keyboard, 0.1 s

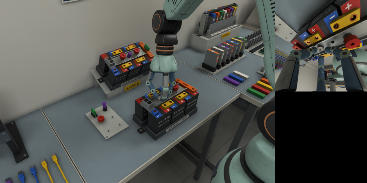R 82 452 550, -4 94 -33, 91 -11 -41, 25, tips 0 -21 146, 18 10 146, -18 10 146. Base. Camera 584, -1 62 79, 100 1 0

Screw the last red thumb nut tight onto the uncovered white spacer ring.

> r2
